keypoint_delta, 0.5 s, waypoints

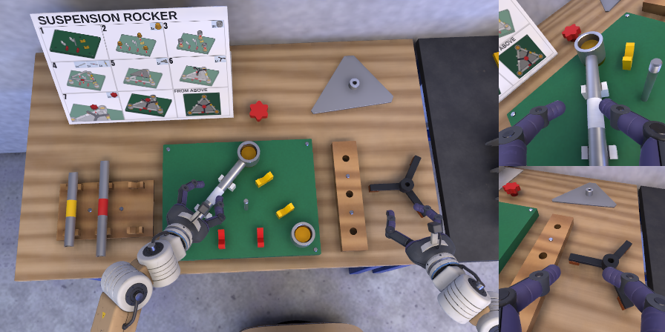R 339 1036 199, -19 59 78, 97 0 24, 45, tips 0 -31 146, 0 30 146. L -91 1059 247, 33 62 71, 78 25 -58, 36, tips 0 27 146, 0 -26 147. Base. Camera 1159, 0 96 28, 100 0 0

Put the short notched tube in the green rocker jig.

R499500500496500498504500501t500500500i500500500 L322499469490472536459505501t500502500i500497501 B500500500
